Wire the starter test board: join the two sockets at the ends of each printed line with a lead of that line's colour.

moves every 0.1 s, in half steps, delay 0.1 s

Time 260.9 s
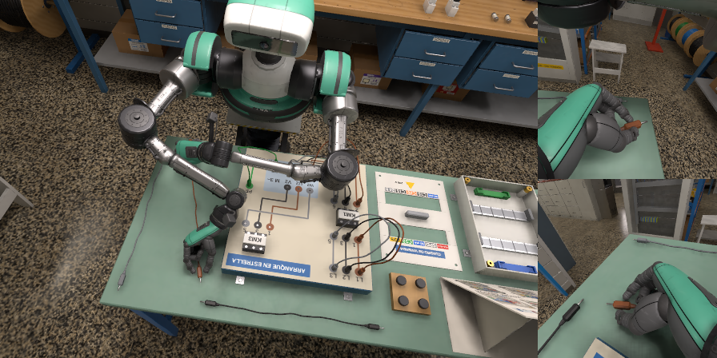C557 R463716316504571430400500494009t515529624i515564625m506544575r490540566l479539560e419665397 L445705417493571570599500511001t517465624i516442625m507456565r490458558l479459553e557678374

Rt499504500i500496500
hold
Rt499505500i500495500
Rt500504500i501495500
Rt500504500i501495500
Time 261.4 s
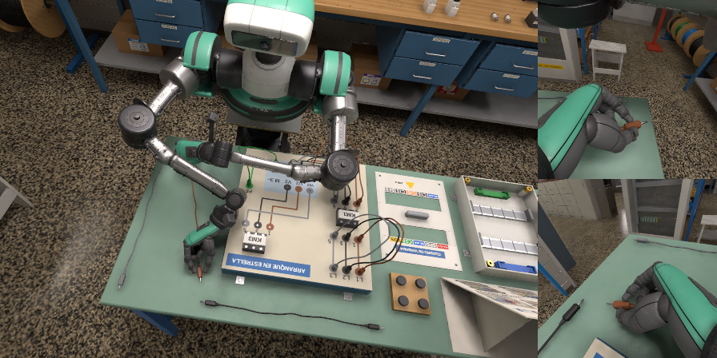C557 R463716316504571430400500494003t515533624i516559626m506544574r490540566l479539560e419665397 L446705417493571570599500511001t516465624i516442625m507456565r490458558l479459553e557678374

Rt499501500i500499500
Rt500506498i501494498m500500499r500500499l500500499
Rt500511496i501490496m500500497r500500497l500500497
Rt500508497i501493497l501500497 Lt499495499
R500500500t500506498i501495498m500500497r500500497
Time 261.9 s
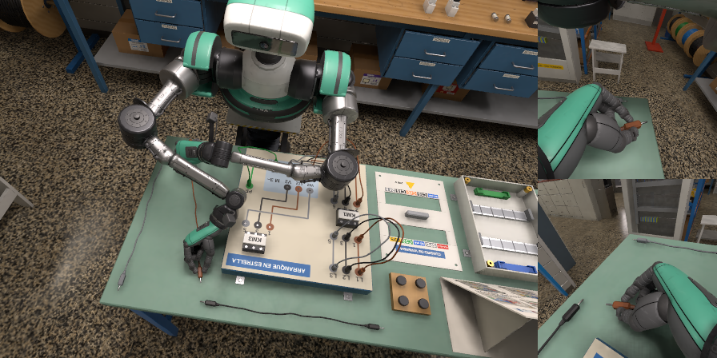C557 R463716316504571430400500494001t516534624i516557625m506544573r490540564l479539558e419665397 L446705417493571570599500511001t516465624i516442625m507456565r490458558l479459553e557678374

Rm500500497r500500497l501501497
Rm500500497
Rm500500497r500500497l500500498
R500488500m500500497r500501498l500501498 L502488500
R500468500e500468500 L504466499t501494498
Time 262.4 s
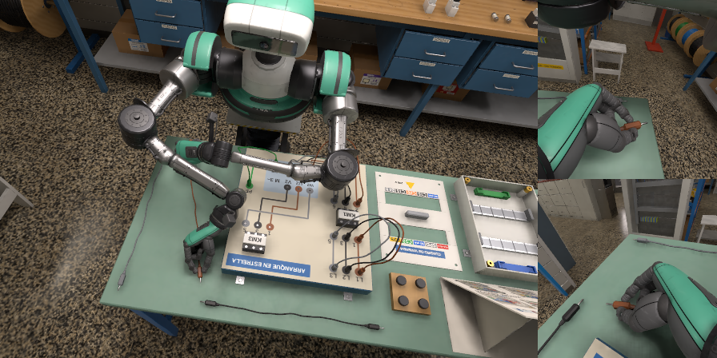C557 R463716316504571430400500494001t516534624i516557625m507544568r491540560l479539555e419664397 L446705417493571570599500511001t515465624i516442625m507456565r490458558l479459553e557678374

R502444498501502496500m500500497l500501499e500452500 L513438496499500496500
R505430495506506489500m500500498r499501499 L525412493496500487500
R508424489511514479500 L540398487491502477500
R509418481516524470500 L553388481486502466500t501492498i501508498
R513422476521528464500 L566388476482500455500t502491498i502509497m500500499r500500499l500499499
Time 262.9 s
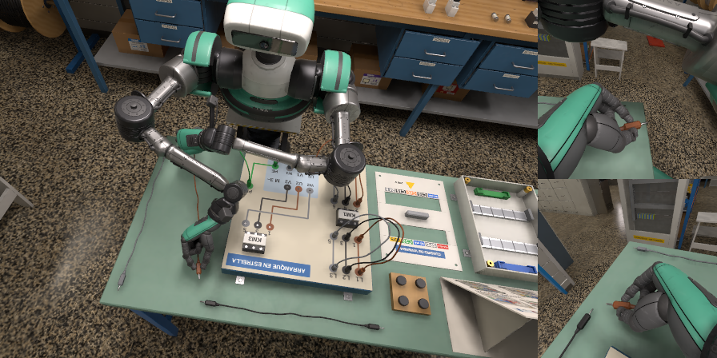C557 R464701315506574433400510502001t515534624i516557625m507544565r490541558l479541553e421655397 L452686414501574567599489511001t515465624i516442625m507456565r490458558l479459553e558661372

R520426474524530459500t501507498i501493498r500501499l500501499 L574390476478496451500t502490497i502511496r500499498e502376512
R525432481524532459500t501508497i501492497m500501499 L578398474475492448500t502488497i502512496m500499498
R529440492524534459500t501510497i501490497m500501498r500501498l500501498 L580406472473488448500t502487495i502513495l500500499
R534448504523534461500t501511497i502489496r500501498e554466491 L583414471469484447500t502486495i502514495
R534454515523536461500t501512496i502488495e547460496 L585422467466480449500
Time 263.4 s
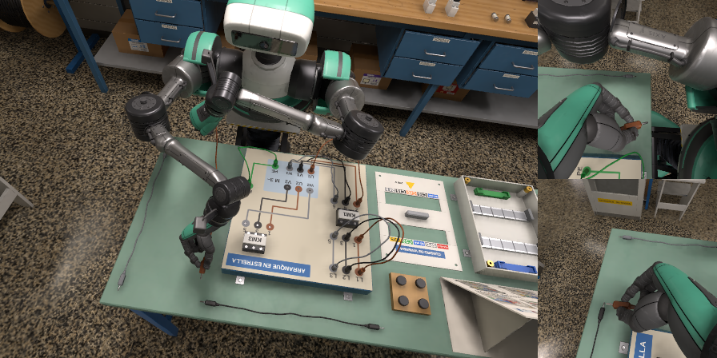C557 R469685310516582445412537530001t516535624i516557625m507545564r490542557l478542552e431651393 L470663408527580553587457522001t516464624i516442625m507455563r490457556l478458552e560638375

R535458525523536461500t501513496i502487495m500500499e538458499 L585432465466478453500
R536466531525536461500e530466502 L588444463463476457500e524418550
R536472535525536463500e522470505 L590452458461474458500e538410566
R533478539527536463500e512478504 L593462454459472462500e543418568
R533482541527536463500e500490502 L595476450458470464500e545446554
